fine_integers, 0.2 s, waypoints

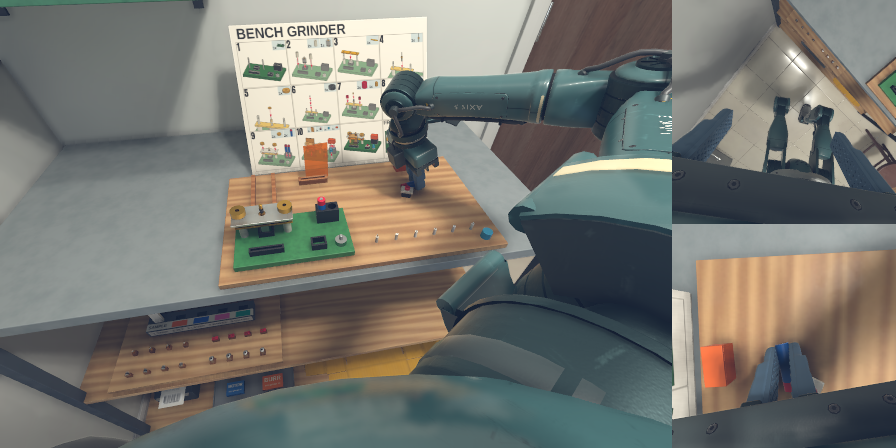R 384 -531 28, -10 -32 -94, -95 32 0, 13. L 376 179 340, 0 0 -100, 0 -100 0, 110. Base. Head -40 46. Camera 91 -52 442, 53 -45 -72, -65 -76 0
38366,-53071,2819,16655,-23127,2914,1312,37578,17901,33972,31400,-10,8,11000,0,0,0,-7025,8000

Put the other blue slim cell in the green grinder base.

38059,-53931,2969,16647,-23133,2915,0,37576,17900,33973,31400,-11,9,11000,-4,-2,-2,-7020,7999
